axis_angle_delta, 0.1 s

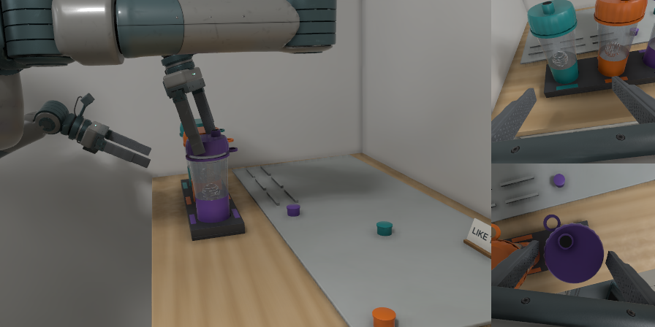R 390 -355 204, 3 -24 -97, -99 -15 1, 114. L 529 -104 131, 43 -75 -50, -87 -50 0, 128. Base. Camera -540 -792 427, 90 34 -26, 33 -94 -7

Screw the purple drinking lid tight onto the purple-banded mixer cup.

right position: 0.0 -0.3 -0.1; rotation: 0.48 0.17 0.86 22.6
left position: -0.1 -0.1 0.1; rotation: 0.71 -0.71 0.02 0.1
base: 0.0 0.0 0.0
